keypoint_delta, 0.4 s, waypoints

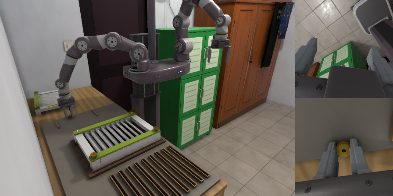R -523 561 1050, 0 100 0, -81 0 -59, 24. L 423 237 1109, 0 100 0, -99 0 17, 94. Base. Camera 592, -1 39 92, 100 2 0

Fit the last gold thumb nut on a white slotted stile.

R514468475474500490526500507 L500500500500500500500500500 B500500500
